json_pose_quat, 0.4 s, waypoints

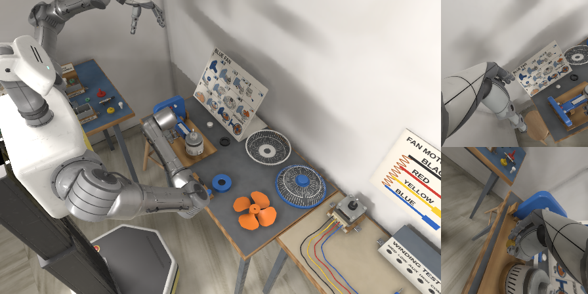R 461 170 886, 14 -15 -98, 18 98 -13, 11, tips 16 36 134, 26 66 136, 7 62 135, -12 56 130. L 529 385 1314, 0 0 -100, -100 0 0, 104, tips 9 10 133, 25 -112 135, 7 -113 135, -11 -113 131. Base. Camera 122 -718 1959, 36 52 -77, 83 -56 1
{"right": {"position": [0.461, 0.170, 0.886], "rotation": [0.079, 0.083, 0.991, -0.072], "gripper": 0.011, "thumb": [0.016, 0.036, 0.134], "index": [0.026, 0.066, 0.136], "middle": [0.007, 0.062, 0.135], "ring": [-0.012, 0.056, 0.130]}, "left": {"position": [0.529, 0.385, 1.314], "rotation": [0.001, 0.707, -0.707, 0.000], "gripper": 0.104, "thumb": [0.009, 0.010, 0.133], "index": [0.025, -0.112, 0.135], "middle": [0.007, -0.113, 0.135], "ring": [-0.011, -0.113, 0.131]}, "base": [0.000, 0.000, 0.000]}

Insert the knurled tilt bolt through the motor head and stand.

{"right": {"position": [0.465, 0.170, 0.886], "gripper": 0.000, "thumb": [0.017, 0.055, 0.128], "index": [0.023, 0.050, 0.130], "middle": [0.007, 0.060, 0.135]}}
